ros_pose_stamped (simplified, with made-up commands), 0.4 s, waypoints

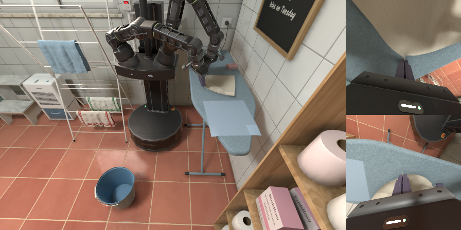R 283 433 917, -20 28 -94, -80 -59 0, 2. L 105 438 894, -17 -16 -97, 69 -73 0, 2. Camera 1143 379 1467, -71 -11 -70, -16 99 -1
right_pose: {position: {x: 0.2833, y: 0.4329, z: 0.9170}, orientation: {x: -0.879, y: 0.443, z: 0.157, w: 0.081}}
right_gripper: {position: 0.0017}
left_pose: {position: {x: 0.1045, y: 0.4380, z: 0.8938}, orientation: {x: 0.923, y: 0.366, z: -0.111, w: 0.043}}
left_gripper: {position: 0.0017}

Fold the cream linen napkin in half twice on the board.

right_pose: {position: {x: 0.2839, y: 0.4332, z: 0.9183}, orientation: {x: -0.884, y: 0.439, z: 0.141, w: 0.081}}
right_gripper: {position: 0.0028}
left_pose: {position: {x: 0.1051, y: 0.4370, z: 0.8931}, orientation: {x: 0.926, y: 0.362, z: -0.101, w: 0.044}}
left_gripper: {position: 0.0029}
